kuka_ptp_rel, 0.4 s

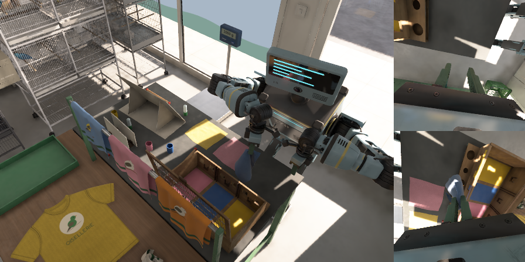R joints 149 15 -88 91 109 -95 -43, 483 -11 269, 13 3 -99, 85 51 12, 8. L joints 147 47 -93 131 113 -91 -8, 364 175 184, 0 1 -100, -100 3 0, 39. Torso joints 338. Base. Camera 1252 377 1242, -51 -48 -72, -69 73 0

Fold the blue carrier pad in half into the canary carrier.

R: PTP_REL {A1 2.88, A2 0.37, A3 -0.37, A4 -3.13, A5 -1.51, A6 -1.22, A7 8.56}
R: GRIP(5.1)
